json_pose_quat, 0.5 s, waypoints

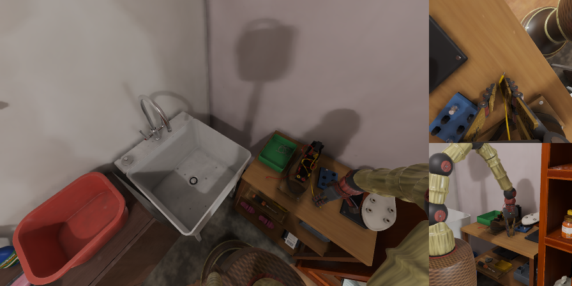R 547 -48 20, 1 0 -100, -80 60 -1, 21. Base. Head 39 54. Camera 34 237 842, 46 37 -81, 62 -78 0
{"arm": {"position": [0.547, -0.048, 0.020], "rotation": [0.003, -0.446, 0.895, -0.003], "gripper": 0.021}, "base": [0.000, 0.000, 0.000], "head": [0.674, 0.941]}

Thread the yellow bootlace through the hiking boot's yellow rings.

{"arm": {"position": [0.546, -0.048, 0.017], "rotation": [0.004, -0.446, 0.895, -0.004], "gripper": 0.000}, "head": [0.673, 0.941]}
